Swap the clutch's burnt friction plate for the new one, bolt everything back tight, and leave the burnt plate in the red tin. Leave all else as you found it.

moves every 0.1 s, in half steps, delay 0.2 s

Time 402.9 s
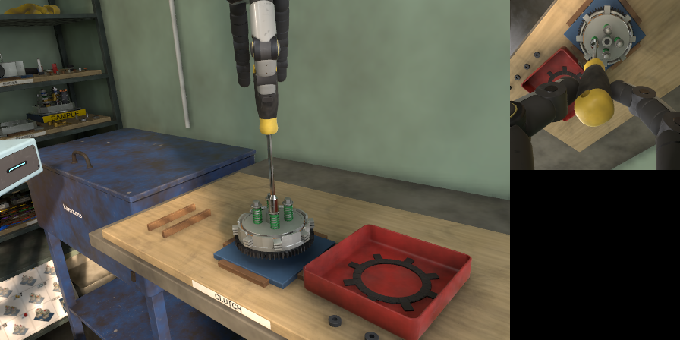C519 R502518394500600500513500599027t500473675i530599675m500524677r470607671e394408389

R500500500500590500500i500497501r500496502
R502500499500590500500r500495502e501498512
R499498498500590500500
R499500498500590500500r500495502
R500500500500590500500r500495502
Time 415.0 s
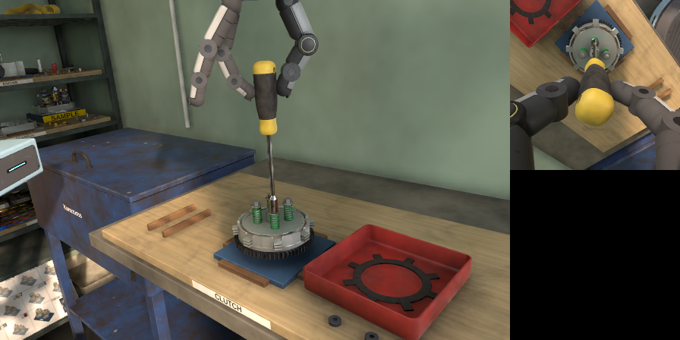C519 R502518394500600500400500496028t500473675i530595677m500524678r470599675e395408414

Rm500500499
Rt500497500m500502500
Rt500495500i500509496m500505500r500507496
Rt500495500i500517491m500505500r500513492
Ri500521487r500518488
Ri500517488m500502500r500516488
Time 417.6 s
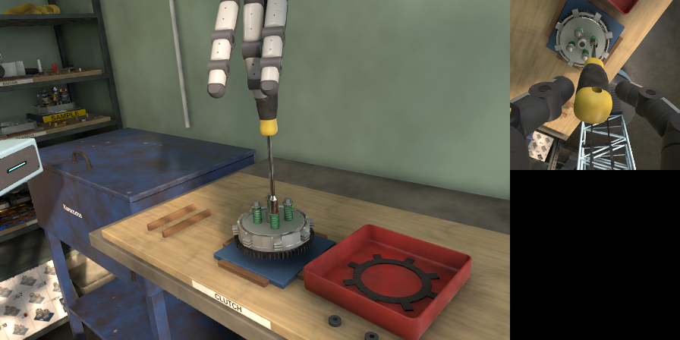C519 R502518394500600500496500400040t500467676i530624657m500531678r470624657e395407405

R500500500500410500500
R500498500500410500500e497500476
R500500500500410500500
R500500500500410500500
R501500502500410500500
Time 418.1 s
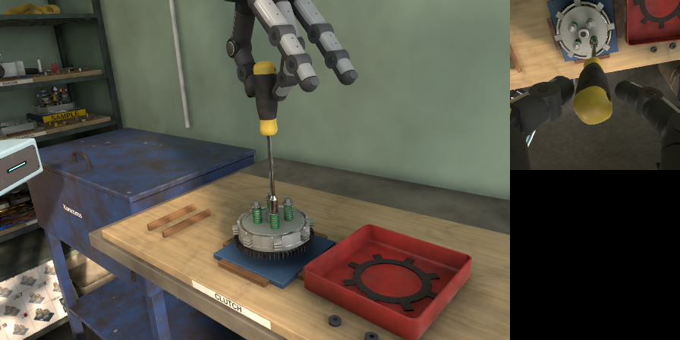C519 R502518394500600500570500429041t500467676i530624657m500531678r470624657e394407400

R500500500500410500500
R500500500501410502500
R500500500501410502500
R500500500500410500500
R498500501500410500500
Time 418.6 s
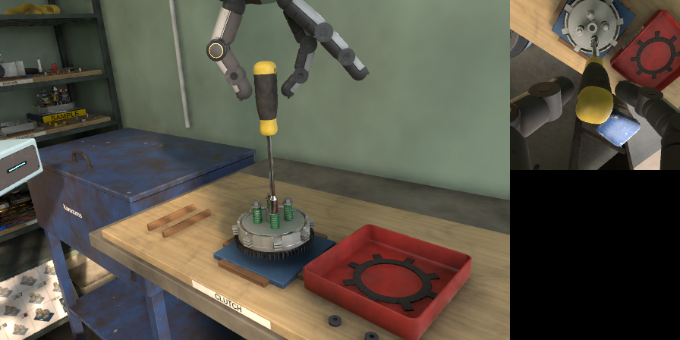C519 R502518394500600500600500503041t500467676i530624657m500531678r470624657e394408396

R498500501500410500500
R500500500500410500500
R500500500500410500500
R500500500500410500500
R500500500500410500500
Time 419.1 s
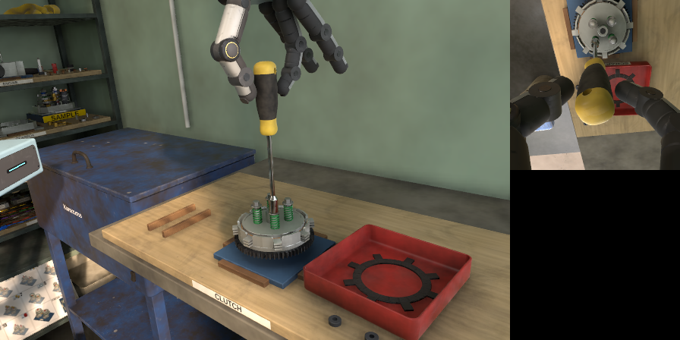C519 R502518394500600500566500575041t500467676i530624657m500531678r470624657e394408392

R500500500500410500500
R498500501500410500500
R498500501500410500500
R500500500501410502500
R499500498500410500500
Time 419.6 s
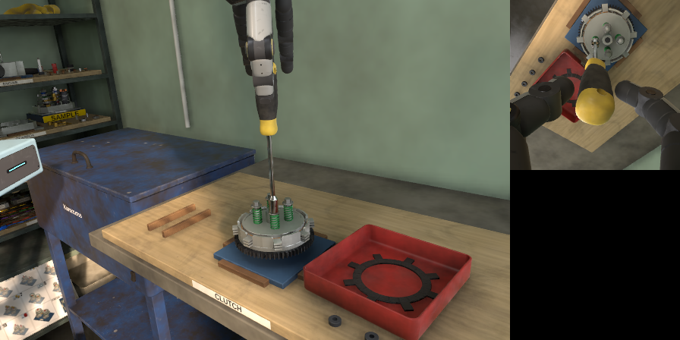C519 R502518394500600500490500600041t500467676i530624657m500531678r470624657e393409386

R499500498500410500500e499506469
R498500501500410500500t500502500m500498500
R500500500500410500500t500506500m500494500
R500500500500416500500t500509500m500491500
R498500501500448500500t500502500m500498500
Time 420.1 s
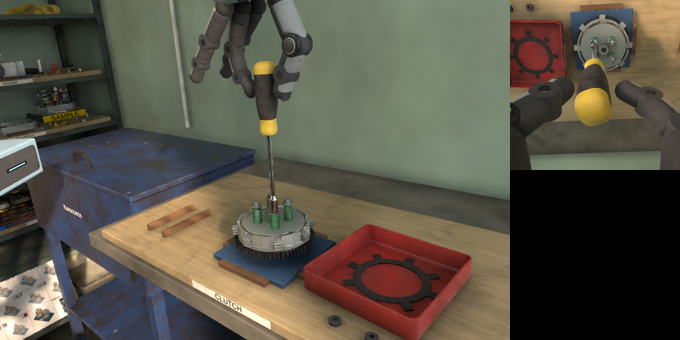C519 R502518394500600500421500561039t500467676i530624657m500530678r470624657e394410379

R500500500500480500500t500506499i500496503m500491498r500496504
Rt500502500i500500499m500497500r500501500
Rt500507498i500496503m500489497r500496503
R499500498500508500500t500512496i500494505m500483494r500495504
R500500500500538500500t500514495i500493506m500480492r500492507
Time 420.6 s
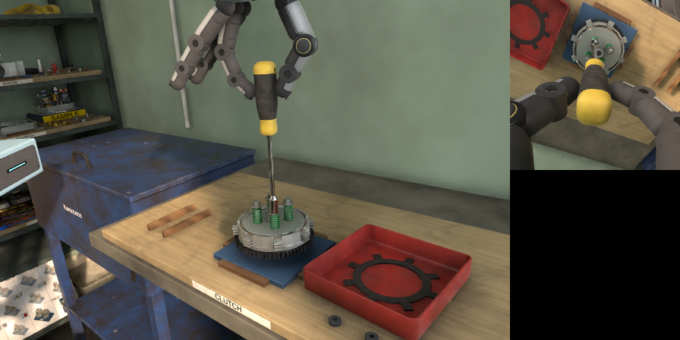C519 R502518394500600500405500532027t500473676i530622659m500523678r470623658e394411377

R501500502500570500500t500514495i500492506m500480492r500494505
R500500500500588500500i500492506r500495504
R500498500500590500500i500492505m500480493r500495503
R499498498500590500500i500492505r500496502
R500500500500590500500i500492505r500497502
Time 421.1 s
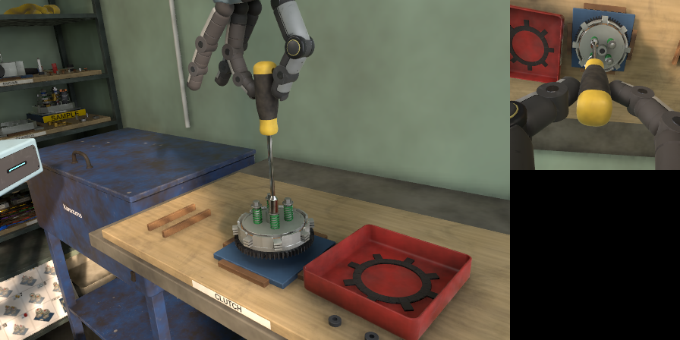C519 R502518394500600500433500574024t500475675i530612667m500522677r470611668e394410382

R500500500500590500500i500492505r500494504
R500500500500590500500i500492505r500493504
R502500499500590500500i500493504r500497502
R500500500500592500500r500499500
R499500498498592501500r500499501
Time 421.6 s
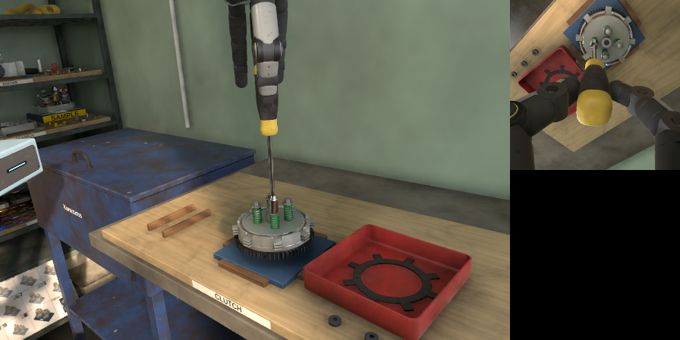C519 R502518394500600500508500600024t500474675i530600674m500522677r470603673e394408388

R500500500498590501500
R502500499500590500500
R502500499500590500500r500502499
R499500498500590500500r500504498
R500500500500590500500
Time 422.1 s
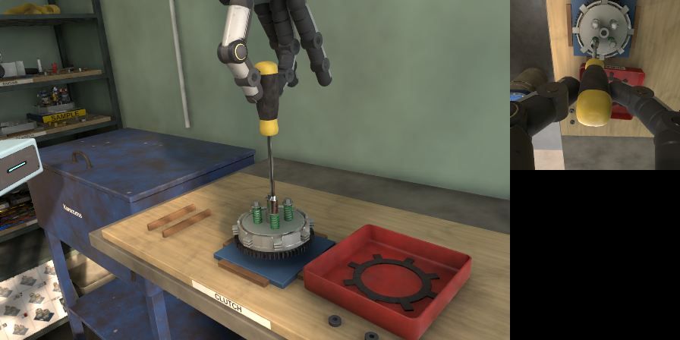C519 R502518394500600500579500562024t500474675i530597676m500522677r470602674e394408394

R500500500500590500500r500503498
R500498500500590500500
R499498498500590500500
R498500499500590500500
R498500499500590500500
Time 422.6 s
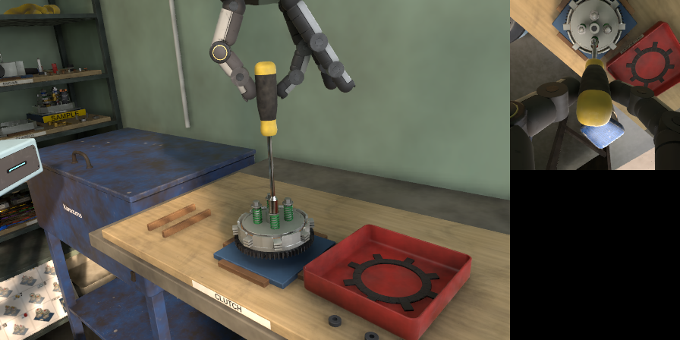C519 R502518394500600500599500485024t500474675i530597676m500522677r470605672e395408398

R500498500500590500500
R500498500500590500500
R500500500500590500500
R498500501500590500500e501500510
R498498501500590500500
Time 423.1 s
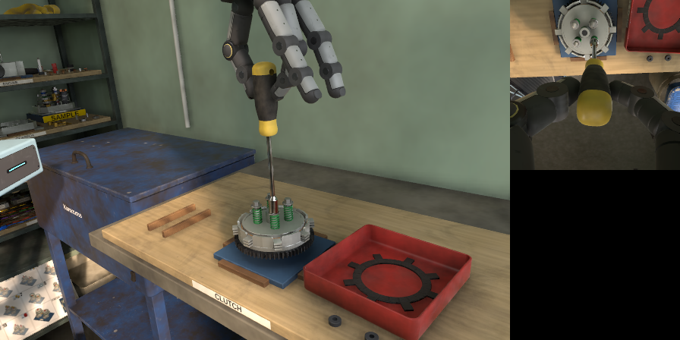C519 R502518394500600500557500418024t500474675i530597676m500522677r470605672e395407403

R499498498500592500500
R500500500500590500500
R500500500500590500500
R498498501500590500500
R498498501500590500500
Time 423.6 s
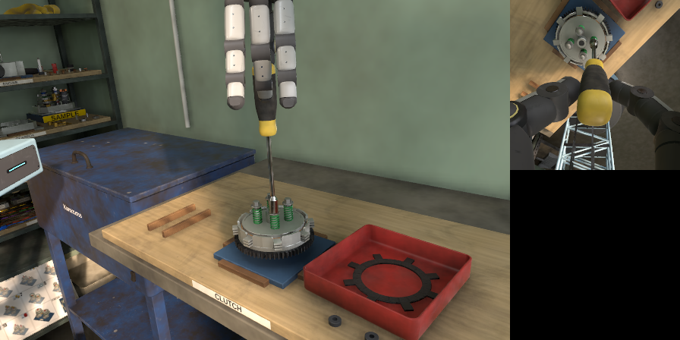C519 R502518394500600500479500402024t500474675i530597676m500522677r470605672e395407407

R498500501500590500500
R500500500500592500500
R500498500500592500500
R500498500500590500500
R500498500500584500500t500510497m500485495r500502499
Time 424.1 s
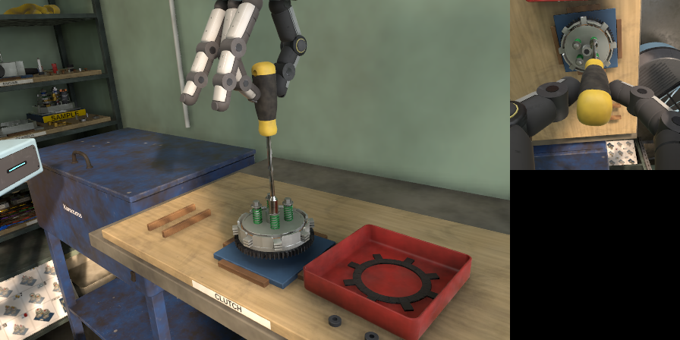C519 R502518394500600500414500449024t500474675i530597676m500522677r470605672e395408411

R500498500500554500500t500503499m500495498r500501500
Rt500499500m500501500
Rr500499501
Rt500499500
Rt500499500m500500499
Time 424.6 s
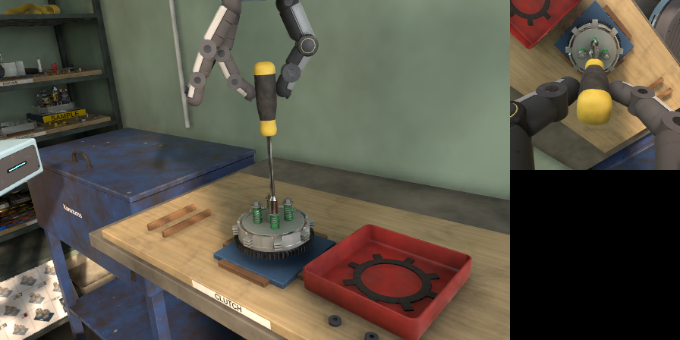C519 R502518394500600500400500495027t500473675i530597676m500524678r470606672e396408414

Rt500497500m500502500
Rt500494500i500509495m500507500r500507495
Rt500494500i500516490r500511493
Rt500497500i500516490r500514489
Ri500516489r500513490
Ri500513490r500505496
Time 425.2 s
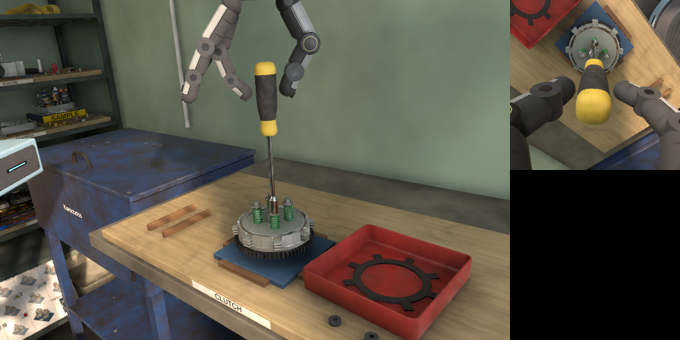C519 R502518394500600500400500495040t500467676i530610668m500530678r470615665e396408414

Ri500510492r500505496
Ri500506495r500505496
Rr500505495
R500500500500496500500
R500500500500466500500r500504496
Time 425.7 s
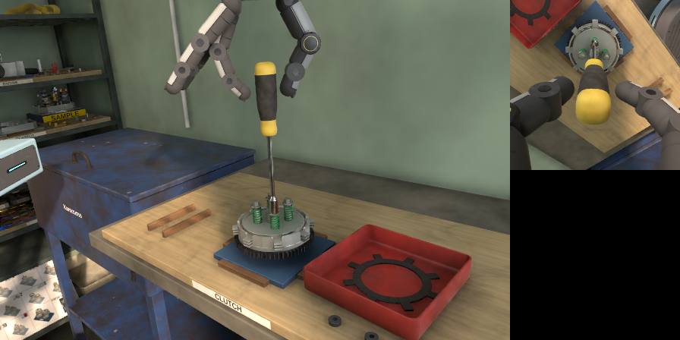C519 R502518394500600500400500495041t500467676i530624658m500531678r470621660e396408414

R500500500500432500500r500503497
R499500498500414500500r500503497
R500500500500410500500
R502500499500410500500r500503497
R502500499500410500500r500503497
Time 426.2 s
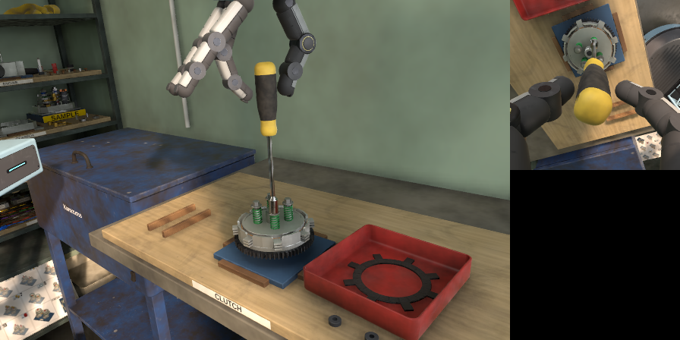C519 R502518394500600500418500442041t500467676i530624657m500531678r470619662e395408411

R500500500500410500500r500503497
R500498500500412500500r500503497
R500498500500412500500r500503497
R502500499500412500500
R499500498500410500500r500505496e499500475
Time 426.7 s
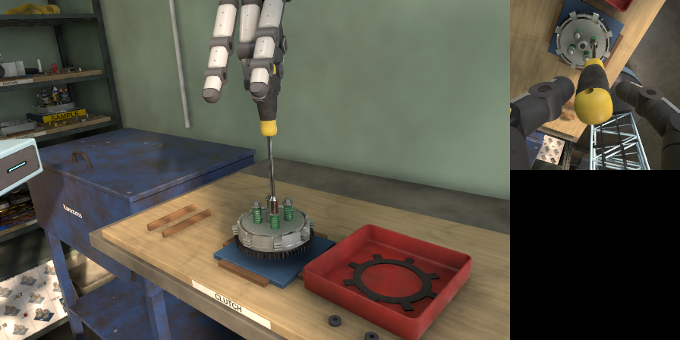C519 R502518394500600500486500401041t500467676i530624657m500531678r470616664e395407407

R500500500500410500500r500506495
R500500500500412500500
R501500502500412500500r500505496
R501500502501410502500r500505496
R499500498501410502500r500505496
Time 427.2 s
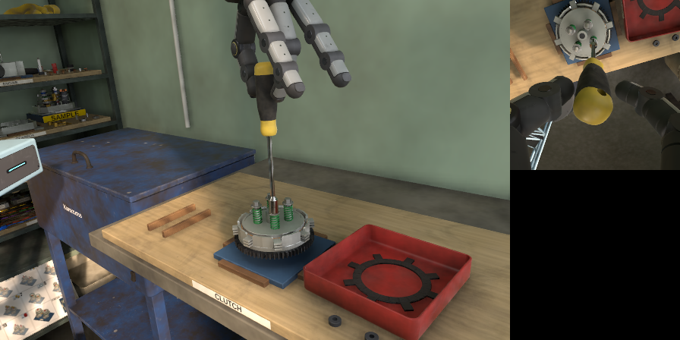C519 R502518394500600500562500421041t500467676i530624657m500531678r470619662e395407402

R500500500500412500500r500503497
R501500502500412500500
R500498500500412500500
R500500500500412500500
R500500500500410500500
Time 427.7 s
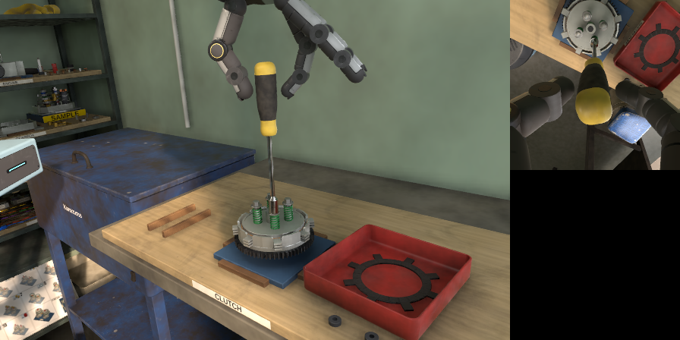C519 R502518394500600499600500490041t500467676i530624657m500531678r470624657e395408397

R500500500500410500500
R500500500501412502500
R498500501501412502500
R498500501500412500500
R500500500500412500500
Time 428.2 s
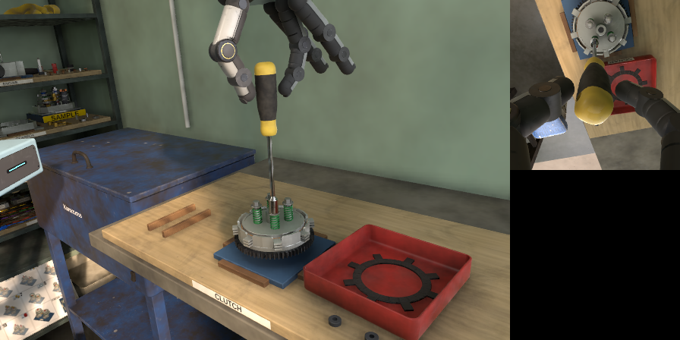C519 R502518394500600500576500566041t500467676i530624657m500531678r470624657e394408393

R500500500500410500500t500503500m500497500
R500500500500410500500t500507500m500494500
R498500501500422500500t500509500m500491500
R500500500500454500500t500502500m500497500r500499501
Rt500506498i500495505m500490497r500494505
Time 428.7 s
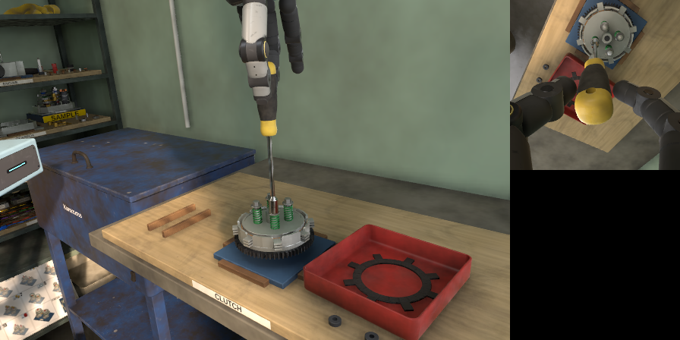C519 R502518394500600500507500600031t500472676i530624657m500526678r470624657e394408388

R500500500t500511496i500493506m500482493r500493506
Rt500513496i500493506m500480493r500492506
R500498500500512500500t500518494i500492506m500474490r500492506
R500498500500544500500t500527488i500492506m500461480r500492506
R500500500500574500500t500528487i500492506m500459478r500492505
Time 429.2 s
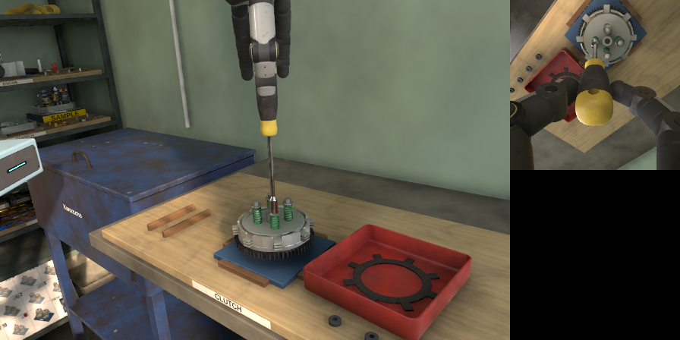C519 R502518394500600500503500600026t500474675i530617664m500523677r470616664e394409388

R500500500500588500500t500529487i500492505m500457478r500492505
R500498500500590500500i500493505r500492505
R499498498500590500500i500495503r500492505e499498511
R499498498500588500500i500496502r500492505
R499500498500590500500i500499500r500493503
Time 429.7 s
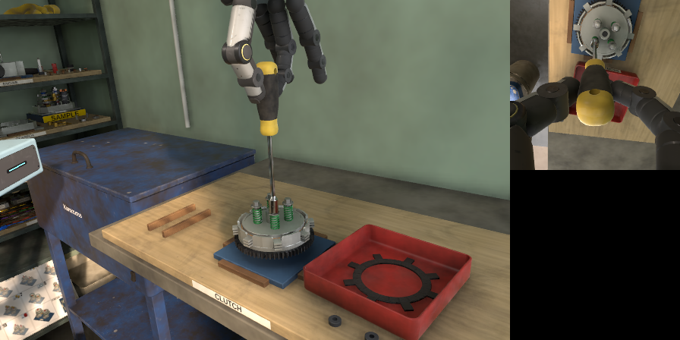C519 R502518394500600500570500572025t500475675i530606672m500523677r470604672e394408392

R500498500500590500500i500498501
R500498500500590500500i500496502r500497501
R499498498500590500500r500498501
R500498500500590500500
R498498501500590500500i500497501
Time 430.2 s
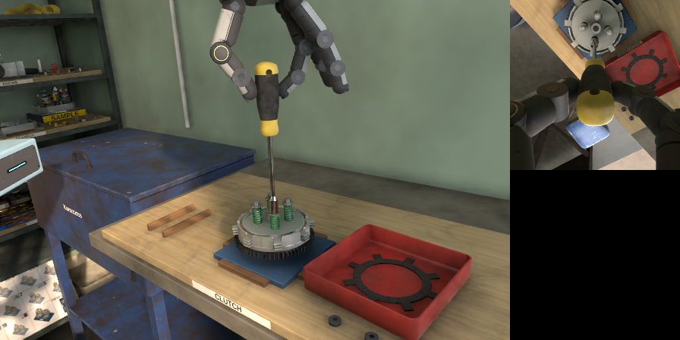C519 R502518394500600500600500499025t500475675i530601674m500523677r470596676e394408397

R498498499500590500500
R499498498500588500500i500497501
R500498500500588500500i500497501
R500498500500590500500
R498498499500590500500
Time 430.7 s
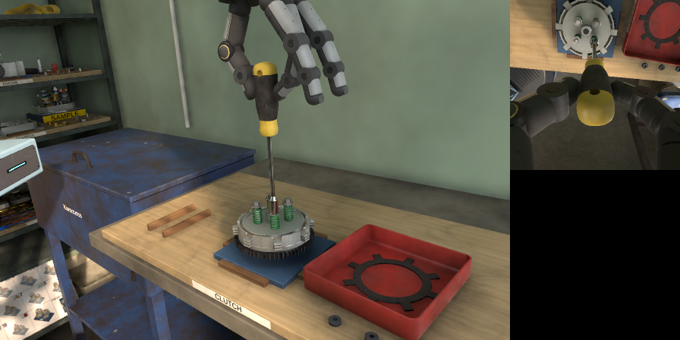C519 R502519394500600500568500427025t500475675i530596676m500523677r470595676e395407401

R498498501500590500500
R498498501500590500500
R499498498500590500500
R499498498500590500500
R500498500500592500500
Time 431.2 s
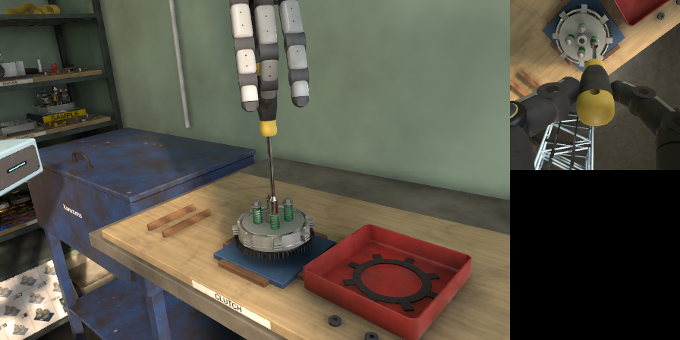C519 R502519394500600500494500400025t500475675i530595676m500523677r470595676e395407406

R498498501500592500500
R498498501500590500500
R499498498500590500500
R500498500500592500500
R498498501500592500500
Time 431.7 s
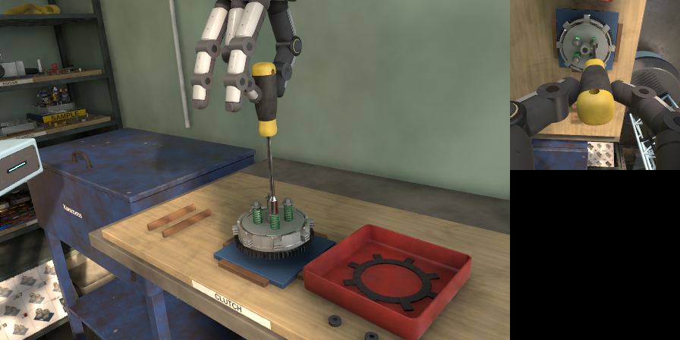C519 R502519394500600500424500435025t500475675i530595676m500523677r470595676e395408410

R498498501500566500500
R500498500500532500500
hold
hold
hold
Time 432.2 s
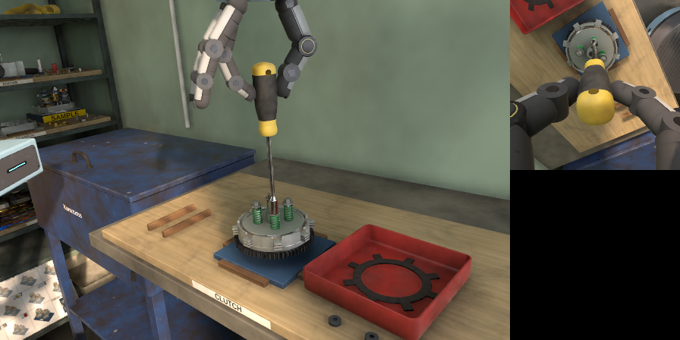C519 R502519394500600500403500474025t500475675i530595676m500523677r470595676e396408413

hold
hold
R498496499
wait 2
R500496500500488500500e497498488
R500496500500472500500t500524490i500499500m500463482r500499500
R499490498500478500500t500521492m500467485
R500484500t500519494m500471488
R500478500t500517494m500473489
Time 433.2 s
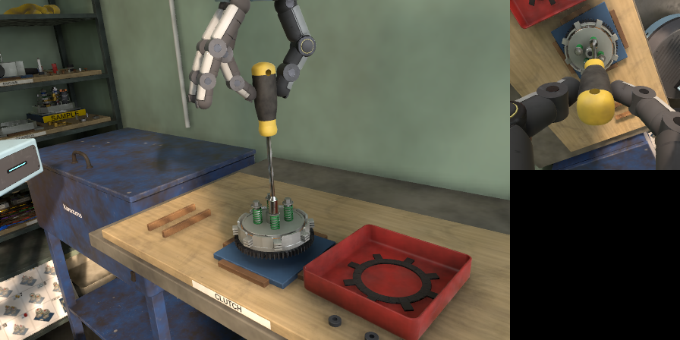C519 R502518394499600500408500462025t500475675i530594676m500523677r470594676e395408411

R500472500500498500500t500516495m500475490
R498464501500484500500t500515495m500476491
R499464504500468500500m500477491
R500478506500446500500t500514495
R500494506500428500500m500478492
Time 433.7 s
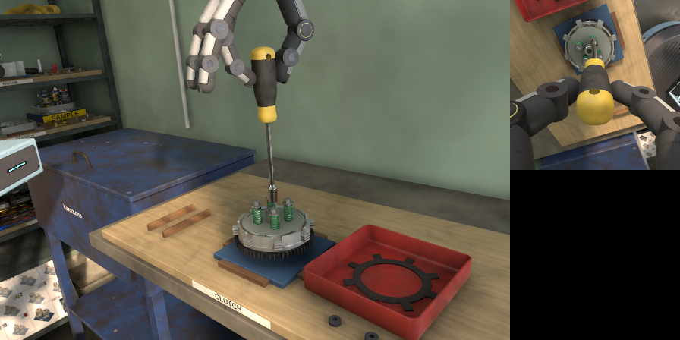C519 R502511394500600500411500454026t500474675i530594676m500524677r470594676e393407410

R498502507500418500500
R498502509502418499500m500479492
R500500508502418499500t500513496
R500500508500418500500
R500500508500418500500
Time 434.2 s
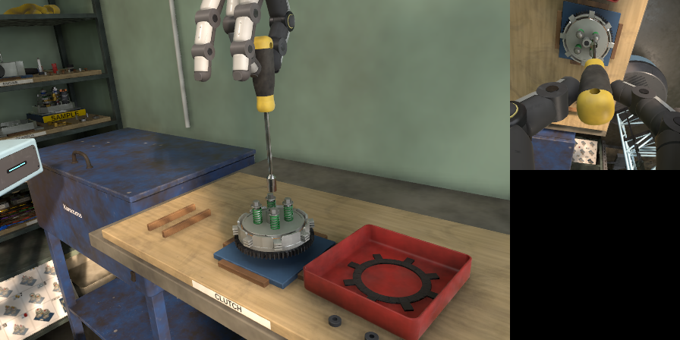C519 R501510396500600500459500409026t500474675i530594676m500524677r470594676e392406408

R498502507500418500500
R498502507500416500500
R498500509500416500500
R500500508500418500500
R500500506500418500500
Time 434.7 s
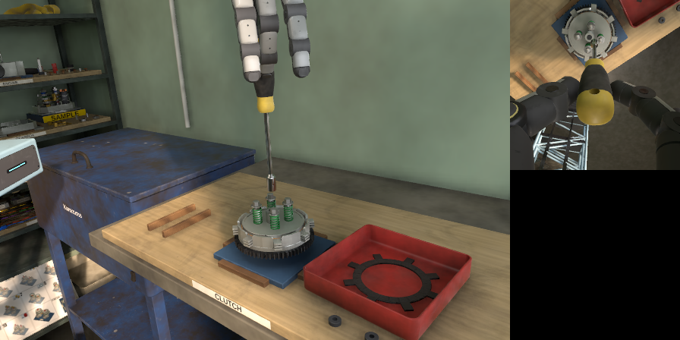C519 R501511398500600500532500405026t500474675i530594676m500524677r470594676e391406405

R500502508500418500500
R498500509500418500500
R498502509500418500500
R498502507500418500500
R498502509501418502500
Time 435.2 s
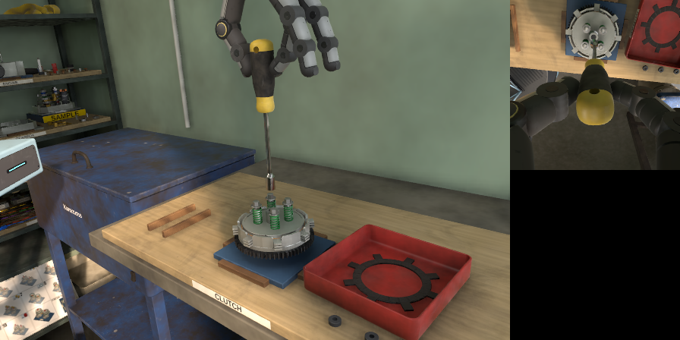C519 R501511400500600500588500452026t500474675i530594676m500524677r470594676e391406402

R500500508501418502500
R500500506500418500500
R500500506500418500500
R498500509500416500500
R500502508500416500500
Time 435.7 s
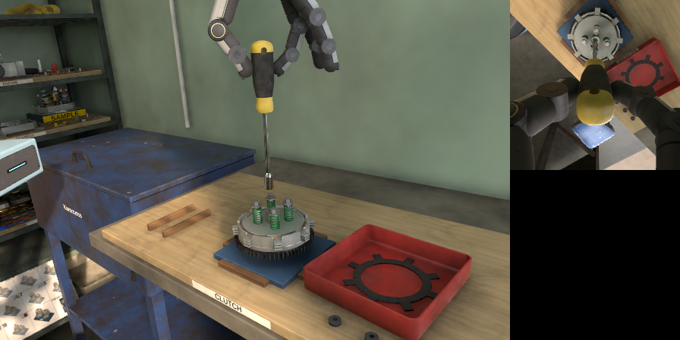C519 R501511402500600500597500525026t500474675i530594676m500524677r470594676e391406399

R498502507500418500500
R498502507500418500500
R500502508500418500500
R500502508500418500500
R498500509500418500500
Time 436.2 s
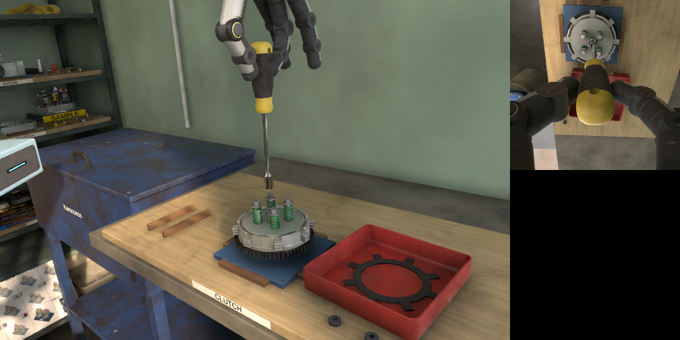C519 R501512404500600500554500584026t500474675i530594676m500524677r470594676e392406396

R498500509500418500500
R500500506500418500500
R500502506500422500500
R500500506500436500500
R500500506500452500500
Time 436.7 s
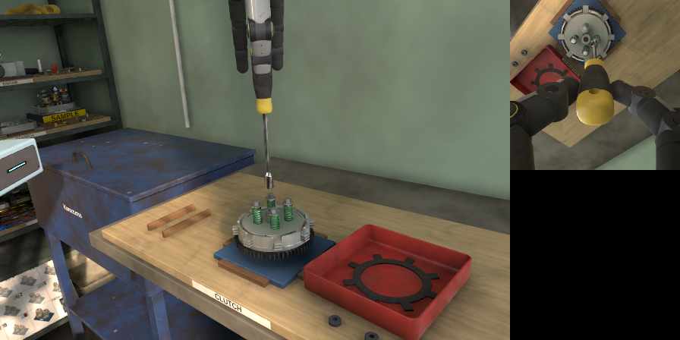C519 R501512406500600500482500598026t500474675i530594676m500524677r470594676e392407393

R501500502500474500500
hold
hold
hold
hold
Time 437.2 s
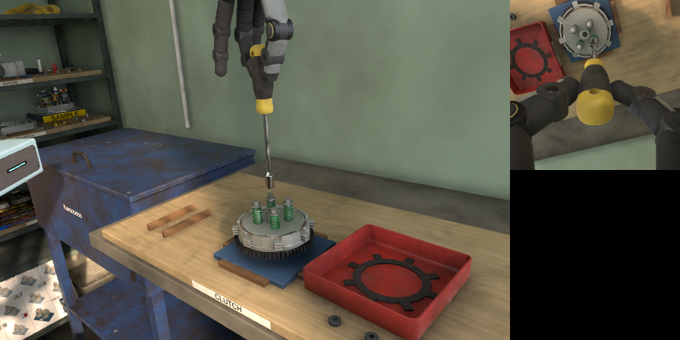C519 R501513407500600500455500589026t500474675i530594676m500524677r470594676e392407392

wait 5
R500500500
hold
hold
hold
R499504502500494500500e502502491
R497510503500492500500
R498512501500494500500
R500510500500496500500
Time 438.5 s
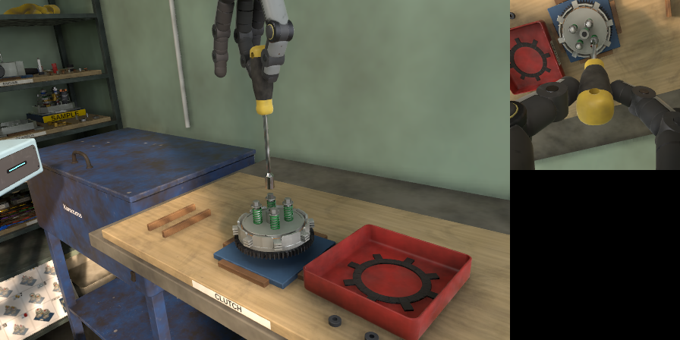C519 R501514408500600500452500588026t500474675i530594676m500524677r470594676e392408391

R500508500500494500500
R500506500500492500500
R500506500500506500500
R500506500500520500500
R500504500
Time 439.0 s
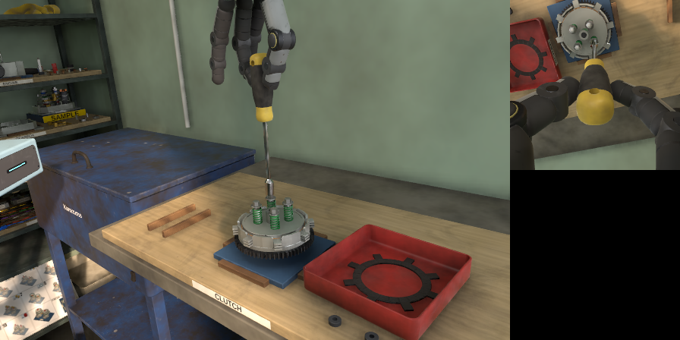C519 R501516408500600500450500587026t500474675i530594676m500524677r470594676e393408390

R498502501
hold
hold
hold
R499500498500534500500
R501500498500570500500
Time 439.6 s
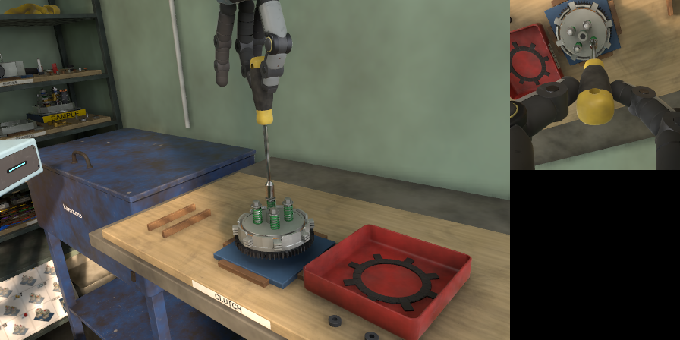C519 R501517408500600500456500590026t500474675i530594676m500524677r470594676e393408391

R502500499500588500500
R500500500500590500500
R500502500500590500500
R500502500500590500500
R502502499500590500500
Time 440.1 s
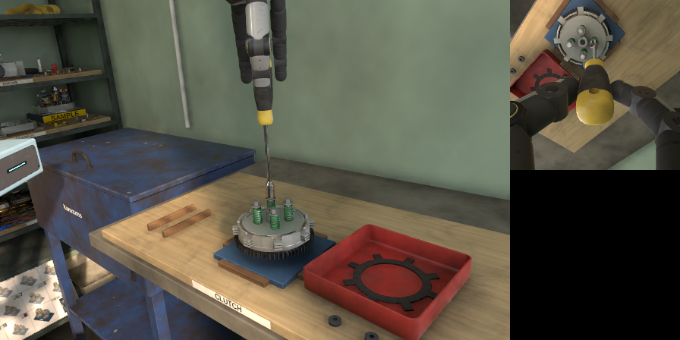C519 R501517407500600500519500598026t500474675i530594676m500524677r470594676e393407395

R501502498500590500500
R500500500500588500500
R500500500500588500500
R499500498500588500500
R499500498500590500500
